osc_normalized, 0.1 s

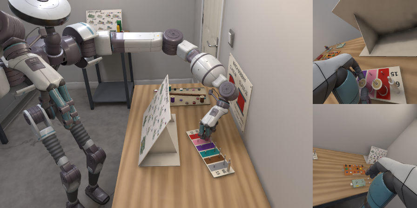R 636 -292 1269, 0 0 -100, 100 0 0, 119, tips 21 -14 152, 30 130 154, 6 130 155. L 789 335 832, 0 -6 -100, 6 100 -6, 10, tips 25 -36 132, 27 -78 135, 9 -56 78. Base. Camera 1231 -547 1643, -56 64 -53, 77 64 -4

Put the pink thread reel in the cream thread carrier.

[0.000, 0.000, 0.000, 0.000, 0.000, 0.000, -1.00, 0.000, 0.000, 0.000, 0.000, 0.000, 0.000, 0.000, 0.000, 0.000, 0.000, 0.000, 0.000, 0.000, 0.000, 0.000, 0.88, -0.006, 0.012, 0.000, -0.004, -0.022, 0.010, 0.000, 0.000, 0.000, 0.000, 0.000, 0.000]
